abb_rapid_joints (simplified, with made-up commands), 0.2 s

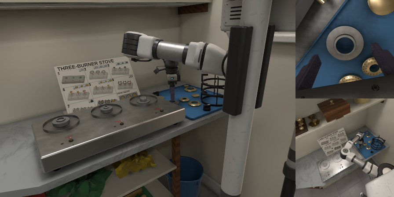R joints -38 99 102 103 83 76 -120, 734 -99 887, -1 0 -100, 85 -53 -1, 90. Torso joints 663. Base. Camera -146 518 1269, 83 -44 -35, -48 -87 -6
MoveAbsJ [-38.4,99.3,102.3,102.5,83.1,76.3,-120.3], v10, fine, tool0;
g_MoveTo 89.6;
Set_torso [662.6];
Set_base [0.0,0.0,0.0];

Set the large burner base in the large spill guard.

MoveAbsJ [-38.3,98.8,102.8,102.4,83.7,75.9,-120.4], v30, fine, tool0;
Set_base [-0.1,-0.1,0.0];
